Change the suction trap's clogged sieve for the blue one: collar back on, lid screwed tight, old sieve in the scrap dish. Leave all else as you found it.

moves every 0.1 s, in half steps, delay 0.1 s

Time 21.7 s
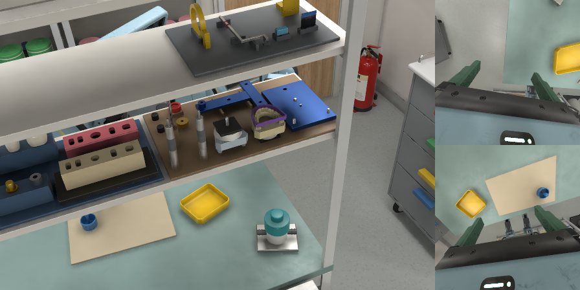C540 R426729498500600499403500477110e356707497 L532755536500600501403500478110e540716611

hold
B500501502
B500505507
B500510513
B501515520
B501520526
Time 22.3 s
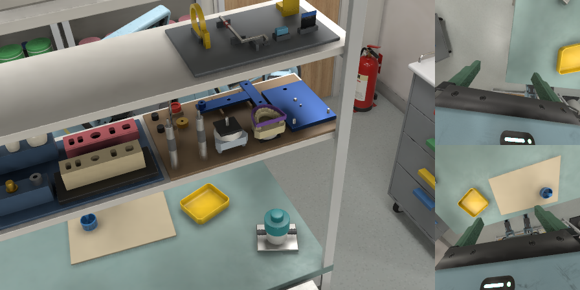C540 R432729499500600499403500474110e360707497 L537755541500600501403500475110e542716615

B500524532
B500527536
B500530540
B500533544
B500535547
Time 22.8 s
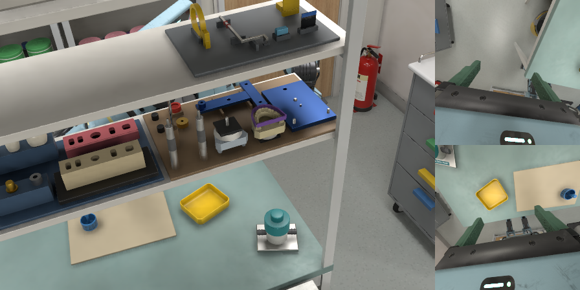C540 R460729509500600499408500461110e387707497 L558755564500600501407500462110e552716636

B500536548
B500536548
B500536548
B500535547
B500533545
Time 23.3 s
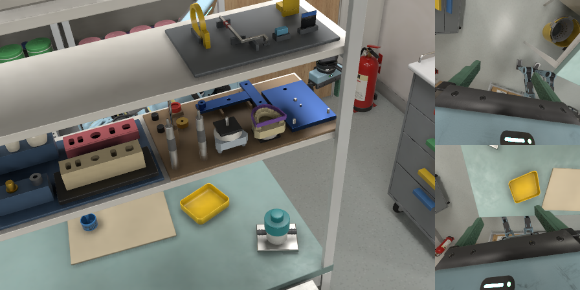C540 R495729527500600499416500445110e426707502 L582755600500600500416500446110e562716670

B500531542
B500528538
B500525533
B500521528
B501516522
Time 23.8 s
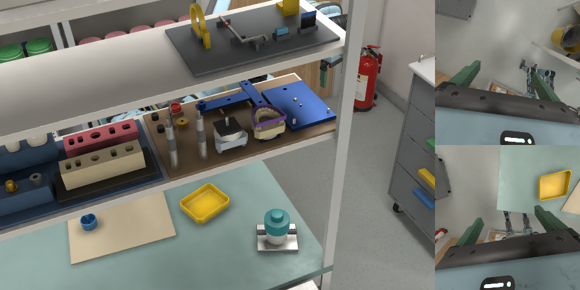C540 R520729547500600499425500433110e457707512 L595755631500600500425500434110e566716699

B501511516
B500507509
hold
hold
hold
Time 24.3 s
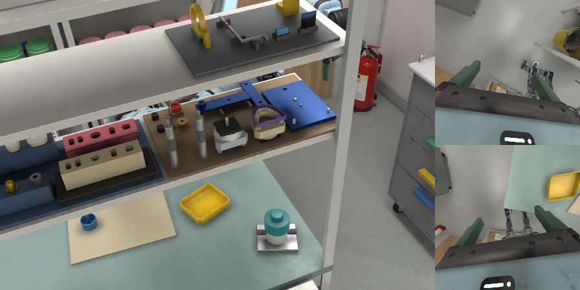C540 R527729553500600499428500430110e467707516 L598755640500600500428500431110e566716708

hold
hold
hold
hold
hold
R501524486500530500500e479486491
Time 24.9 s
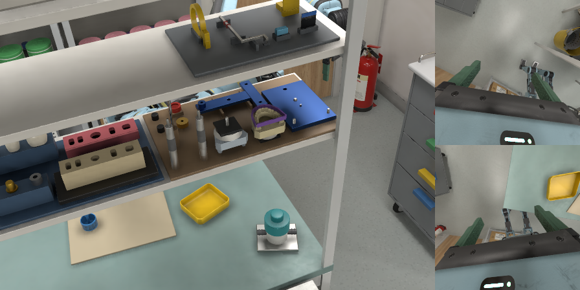C540 R527729553501600500428500430110e467707516 L598755640500600501428500431110e566716708

R502548470500562500497e461476484
R501562460500582500500e463488478
R499568456500590500500e472508472
R501568454500592500500e478514473
R501562454500594500497e479512477
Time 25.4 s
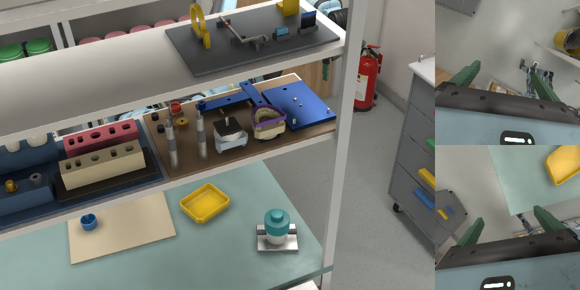C540 R527742545500600499402500481107e459705511 L598755640500600500428500431110e566716708

R501544456500594500507e481504485
R501528456500594500500
R503512456500594500500
R501506454500594500496
R501502454500594500500
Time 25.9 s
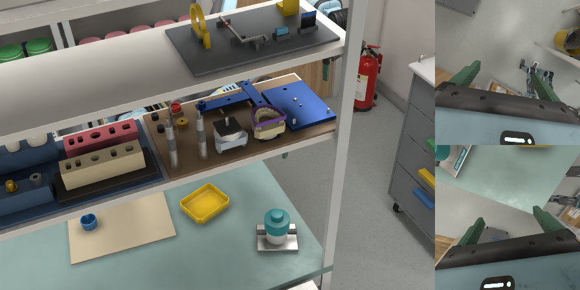C540 R527753532500600500424500565104e455706507 L598755640500600501428500431110e566716708

R501500456498594500500e488484503
R501498456498592500500e490482505
R501498456500592500497e492486503
R501500454500594500500
R501502454500594500500
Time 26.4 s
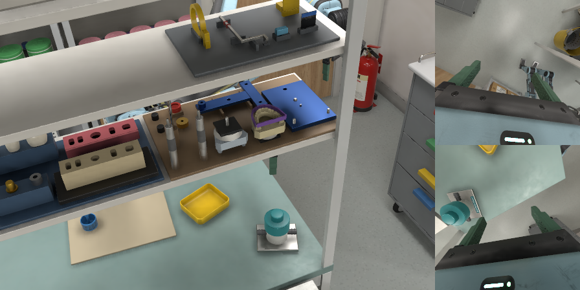C540 R527753520500600500504500600097e451703507 L598755640500600501428500431110e566716708

R503500456500594500500
R503500456498594502500
R501500456498592502500
R501500456500592500503
R501500454500594500500e502506496
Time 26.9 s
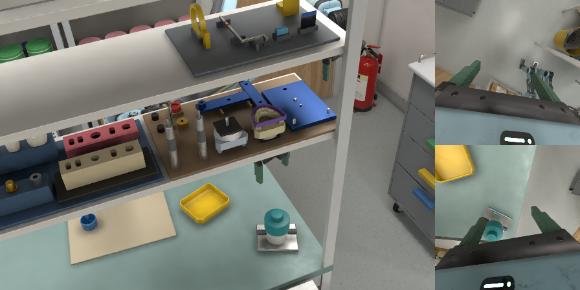C540 R528753507500600500581500559097e451702508 L598755640500600501428500431110e566716708

R501502454500594502495
R501504456500594502500
R503504456498594500500e506510498
R503504456498592500500e508514497
R501508454500594502500
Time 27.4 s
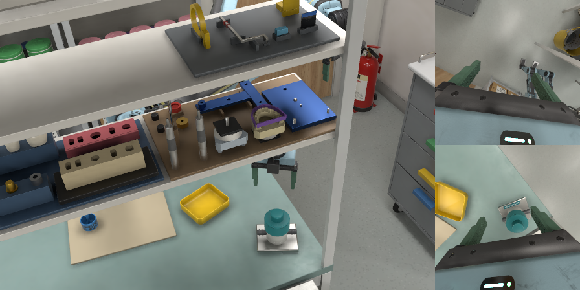C540 R528753494500600500596500473095e452704508 L598755640500600501428500431110e566716708

R501508456500594502500
R501510456498592500500
R501510456498592500500
R501510460500584500500
R502506476500550500500
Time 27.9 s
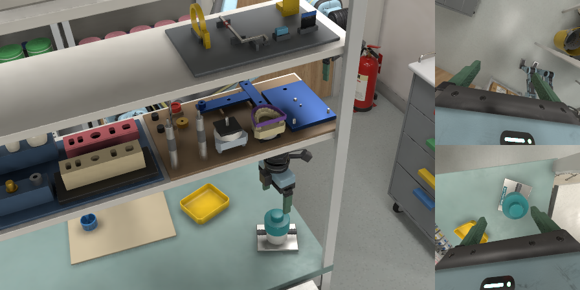C540 R528755482500600500538500408095e456707508 L598755640500600501428500431110e566716708

R501502492500516500500
hold
hold
R500528496500510500500
R501552492500520502500
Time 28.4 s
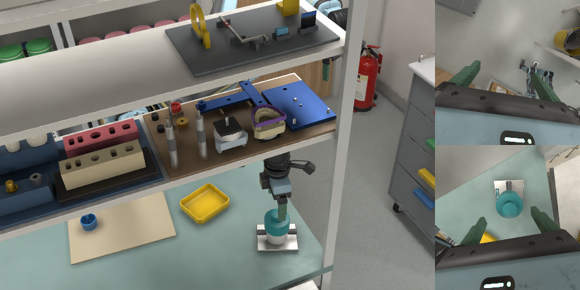C540 R528756479500600500517500401095e457708508 L598755640500600501428500431110e566716708

R501560492500514502500
R500552498
R498550500
R500544500
R500528500
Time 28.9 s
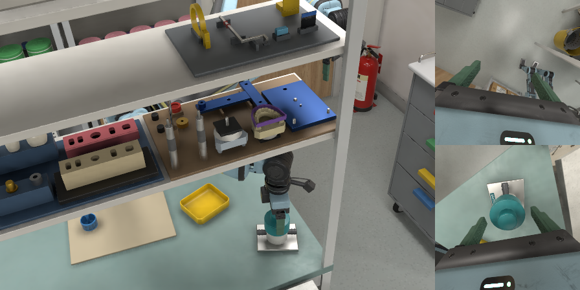C540 R528771478500600500507500400095e457713505 L598755640500600501428500431110e566716708

hold
hold
R500498502500500498460
R500500500500500500460
R500500500500500500460
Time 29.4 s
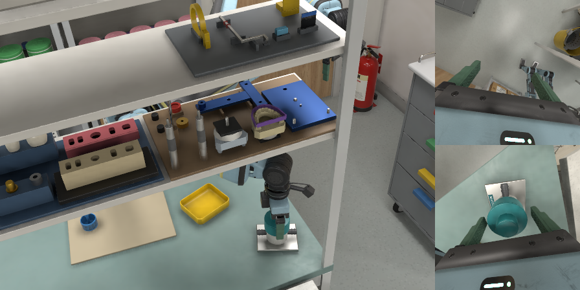C540 R528774478500600500507500400092e456714504 L598755640500600501428500431110e566716708

R502500500500500500460
R500500500500500500490
R500500500500500500490
R500500500500500500490
hold
hold
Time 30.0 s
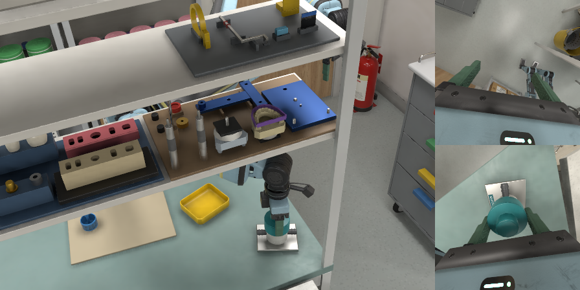C540 R528774478500600500507500400071e456714504 L598755640500600501428500431110e566716708

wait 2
R502502500
R502506500500492500500
R500506500500454500500
R500506500500412498500e494506494
R500506500500394498500
R500506500500392498500
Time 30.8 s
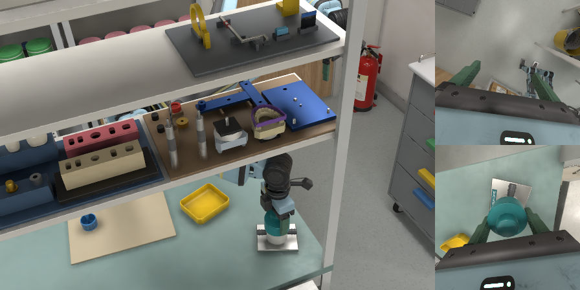C540 R528774478500600500549500413071e456715504 L598755640500600501428500431110e566716708

R500506500500392498500
R500506500502392498500
R500504500502392498500
R500504500502392498500
R500504500502390498500e494506496
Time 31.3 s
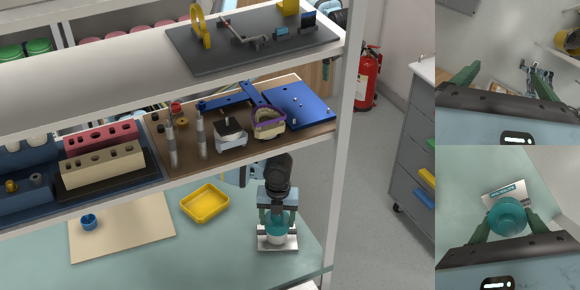C540 R529774477500600499600500496071e455718502 L598755640500600501428500431110e566716708

R500504500502390498500
R498502500502392498500
R498502500502394498500
R498502500504392498500
R498500500504392500500
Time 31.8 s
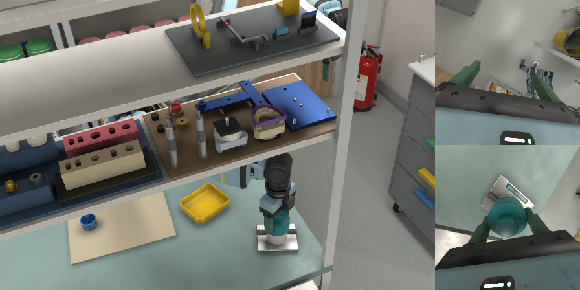C540 R529774478500600499555501583071e455720501 L598755640500600501428500431110e566716708

R498500500504394500500
R498500500504394500500
R498500500504392500500e496504500
R498500500504394500500
R498500500502394500500
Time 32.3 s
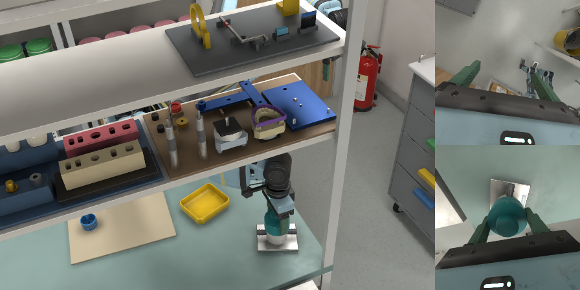C540 R529774478500600499457501590071e454722500 L598755640500600501428500431110e566716708

R498500498502396500500
R498500498502414502500
R498500498502438502515
R498500498502466502500
R500500500502488502500
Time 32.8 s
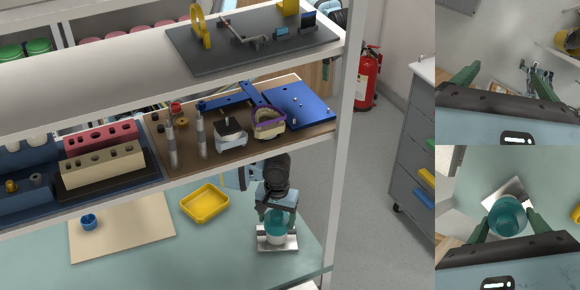C540 R528774477501600499406501534084e454724499 L598755640500600501428500431110e566716708

hold
R500500502502508500500
R500502500502544500500
R500502500500582502500
R500500500500598502500e502490504
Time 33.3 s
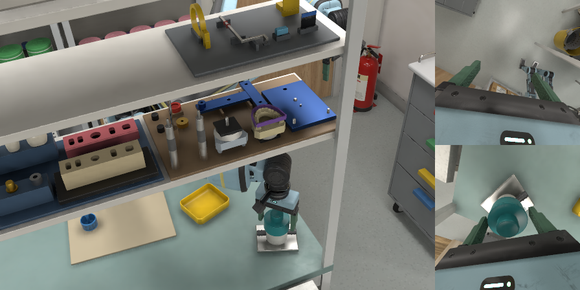C540 R528774477500600500415500552086e454725499 L598755640500600501428500431110e566716708

R500498500500602500500
R500498500498602500500
R500500500500602502500
R500500502500602502500
R500500500500602500500e500486504
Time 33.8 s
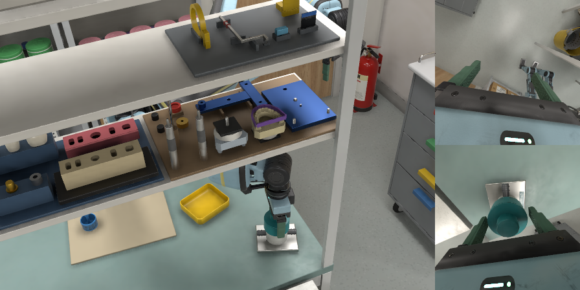C540 R528774477500600500495500600086e455723500 L598755640500600501428500431110e566716708

R500500500498602500500
R500500500498602502500
R500500500500602500500
R500500500500602500500
R500498500500602500500
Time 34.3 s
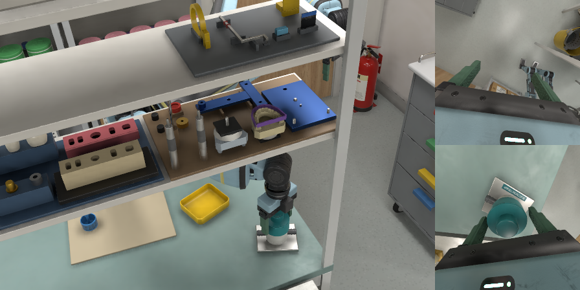C540 R528774477500600500580500560086e455720501 L598755640500600501428500431110e566716708

R500500500500602502500
R500500500500600502500e503486508
R500500500500602500500
R500500500500602500500
R500502500500598502500
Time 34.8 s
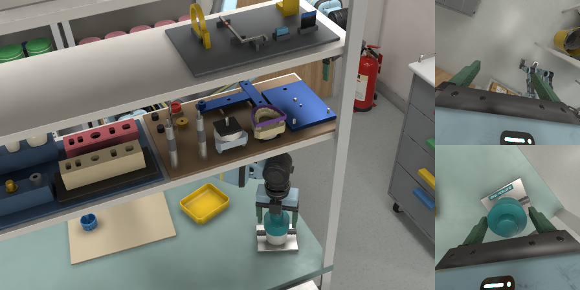C540 R528774477500600500594500467086e455717502 L598755640500600501428500431110e566716708

R502500500500582502500
R500498502500562500500
R500500500500534500500
hold
R500500500
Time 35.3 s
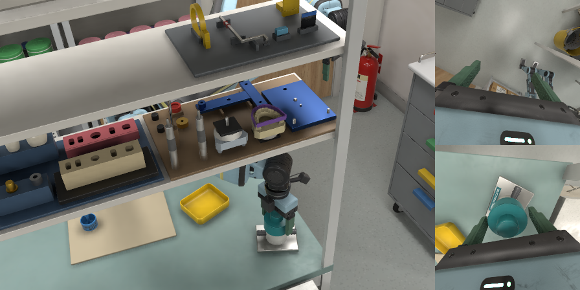C540 R529774477500600500561500421086e456716503 L598755640500600501428500431110e566716708

R500500500500500500460
R500500500500500500460
R500500500500500500460
R500500500500500500460
R500500500500492500490
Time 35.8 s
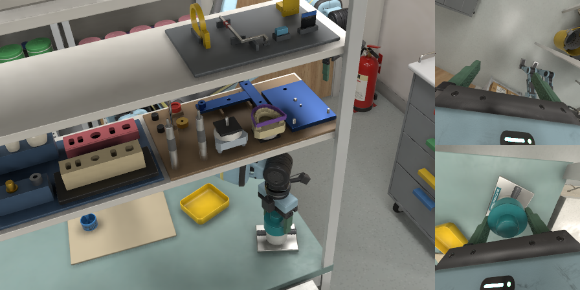C540 R529774478500600500561500421072e456716503 L598755640500600501428500431110e566716708

R500500500500454500490
R500500500500414498490
R500500500500396498500
R500500500500394498500e498504496
R500500498500392498500
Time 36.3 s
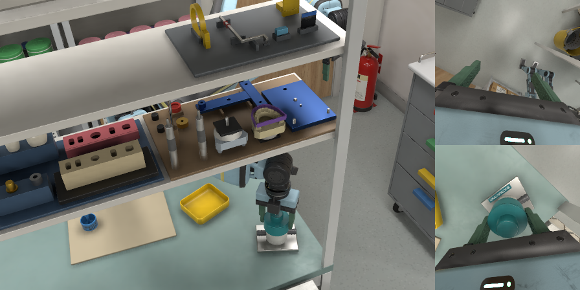C540 R528774478499600500597501474071e455717502 L598755640500600501428500431110e566716708

R500500498502392498500
R502500498502394498500
R502500500502394498500
R502500500502394498500
R502500500504394498500
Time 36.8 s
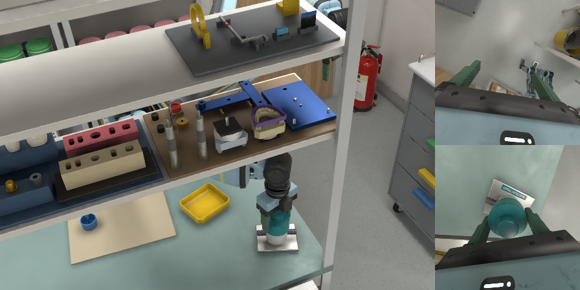C540 R528774478499600499573501569071e455720501 L598755640500600501428500431110e566716708

R502500500504392498500
R502500500504392498500e500506498
R504500500504394498500
R504500502504394500500
R502500502504394500500
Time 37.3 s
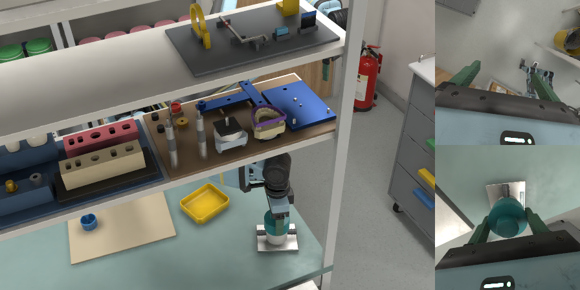C540 R528773477500600499479501598071e454722500 L598755640500600501428500431110e566716708

R500500500504392500500
R500500500504392502500
R500500500504394502500
R500500502502394502500e504500502
R498500502502396502500
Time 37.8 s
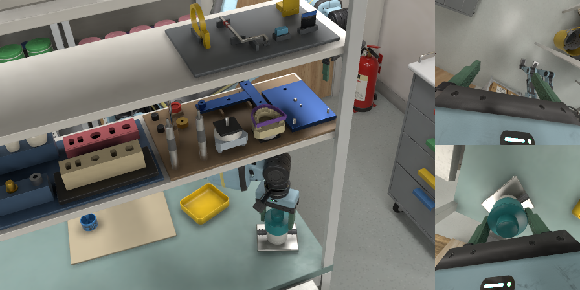C540 R529773477501600499406501533071e454725499 L598755640500600501428500431110e566716708

R498500500504414502500
R498500500502436504500
R498500500502464504500
hold
hold
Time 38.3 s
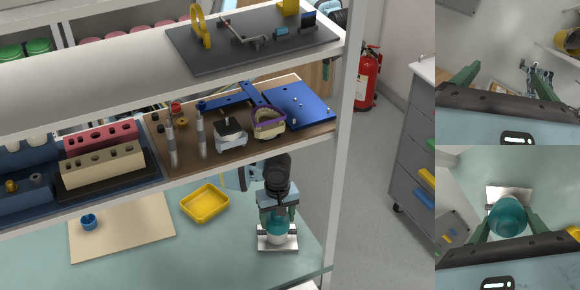C540 R529773477501600500404501474071e454725499 L598755640500600501428500431110e566716708

hold
R496500500500500502515
hold
hold
hold
R502500502500524502500
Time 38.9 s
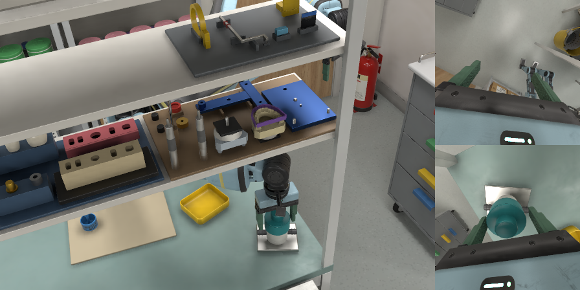C540 R528773477501600500404501473086e454725498 L598755640500600501428500431110e566716708

R502500500500566502500
R500500500500592502500
R500500500500600500500
R500500502500602500500
R500500500500602500500e498486504
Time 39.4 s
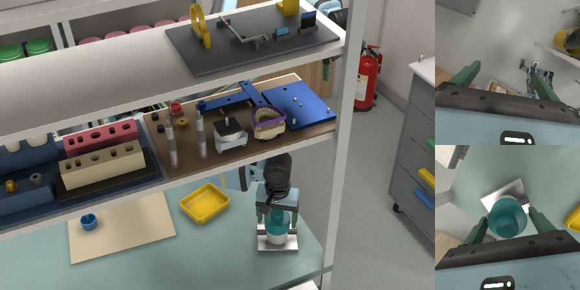C540 R529773477500600500406500534086e454725499 L598755640500600501428500431110e566716708

R500500500500602502500
R500498500500602502500
R500500500498602500500
R500500500498602500500
R500500500500602500500
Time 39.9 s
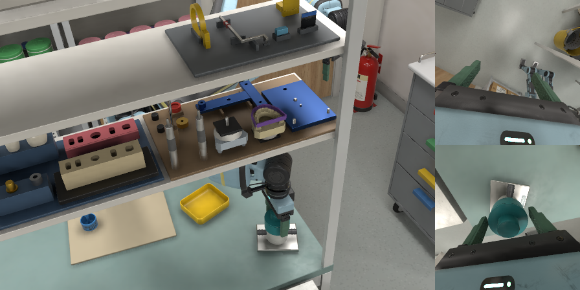C540 R528773477500600500476500597086e454722500 L598755640500600501428500431110e566716708

R502500500500602500500
R500500500500602502500
R500500500500602502500
R500500500500602500500e500484506
R500500500500600500500
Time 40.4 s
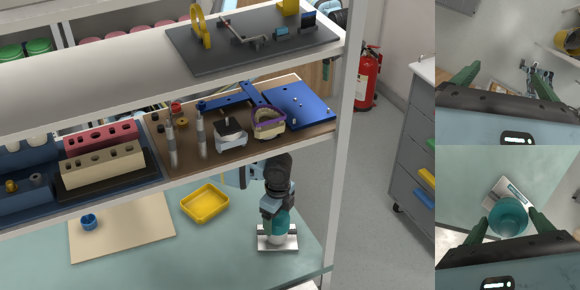C540 R528773477500600500567500574086e455721501 L598755640500600501428500431110e566716708

R500498500500600502500
R500500502500602502500
R500500500498592500500
R500500500500572500500
R500500500500548500500
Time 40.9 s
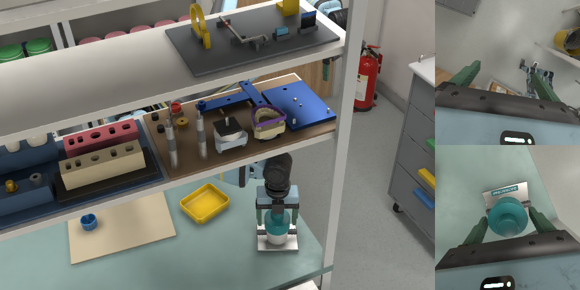C540 R528773478500600500599500489086e455718502 L598755640500600501428500431110e566716708

hold
R500500500500504500500
hold
R500500500500500500460
R500500500500500500460
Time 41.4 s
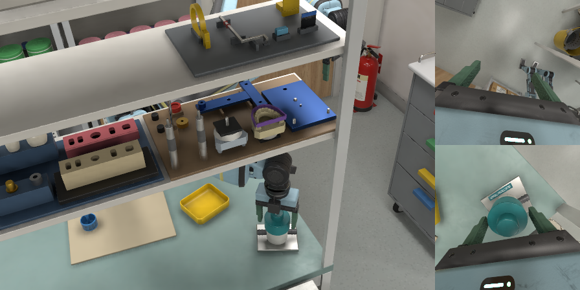C540 R528773477500600500595500468086e455717502 L598755640500600501428500431110e566716708

R500500500500500500460
R500500502500500500490
R500500502500474500490
R500500502500432500490
R498500500500402500500
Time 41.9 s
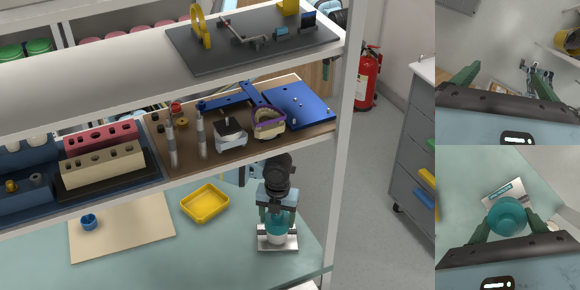C540 R529773477500600500597500475072e455717502 L598755640500600501428500431110e566716708

R498500500500392500500
R498500502500392500500e498504498
R498500502500392500500
R498500500502392500500
R496500500502392500500
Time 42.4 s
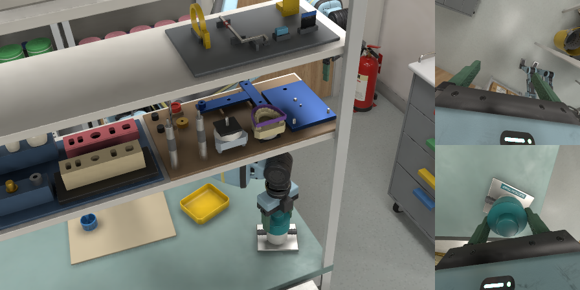C540 R529773477500600500575500566072e455720501 L598755640500600501428500431110e566716708

R496500500502392498500
R496500500502392498500
R496500498502392498500
R496500498502394500500e498504498
R496500498502394500500
